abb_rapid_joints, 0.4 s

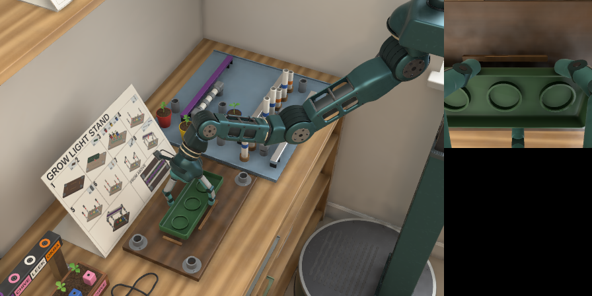R joints -41 52 58 14 -73 160, 523 424 67, -1 0 -100, -47 -88 0, 109, tips 0 -59 153, 50 29 154, -62 36 152. Torso joints 611. Base. Camera -55 1317 1327, 33 -62 -71, -89 -46 0
MoveAbsJ [-41.2,51.7,58.3,14.3,-72.8,159.8], vmax, fine, tool0;
g_MoveTo 109.1;
Set_thumb [0.0,-58.7,152.9];
Set_index [50.0,28.9,153.6];
Set_middle [-62.4,36.0,152.0];
Set_torso [611.4];
Set_base [0.0,0.0,0.0];

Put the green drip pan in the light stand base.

MoveAbsJ [-41.2,51.2,58.4,14.5,-72.3,159.7], vmax, fine, tool0;
g_MoveTo 94.4;
Set_thumb [0.0,-51.0,152.8];
Set_index [37.6,21.3,152.9];
Set_middle [-40.4,23.5,153.4];
